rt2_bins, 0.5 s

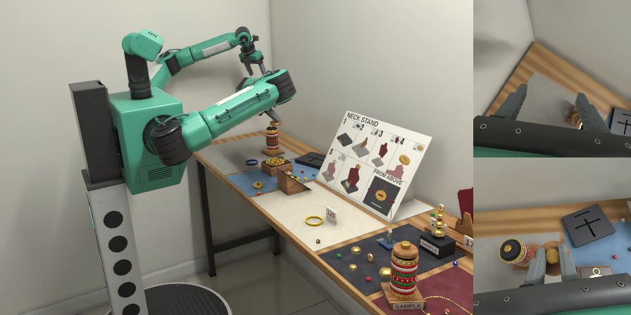R 650 145 204, 66 6 -75, 10 -100 1, 20. L 725 447 351, 39 16 -91, 39 -92 0, 75. Base. Camera -236 -1471 732, 36 86 -36, 91 -42 -7

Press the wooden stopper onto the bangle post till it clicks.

0 115 195 119 127 129 149 227 128 128 128 128 128 128 80 128 128 128
